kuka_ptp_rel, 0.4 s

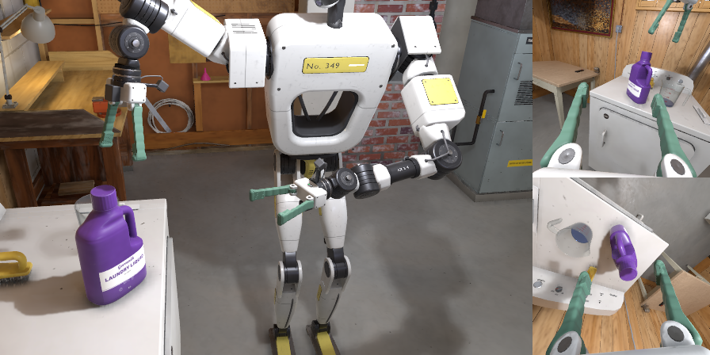R joints 6 127 13 98 -73 22 164, 487 -631 362, 19 -16 -97, 77 63 5, 124. L joints 68 5 -85 89 10 -10 -133, 521 -282 195, 38 -92 0, -92 -38 0, 124. Torso joints 528. Camera 1567 -473 837, -87 16 -46, 17 99 2

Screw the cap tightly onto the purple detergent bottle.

END
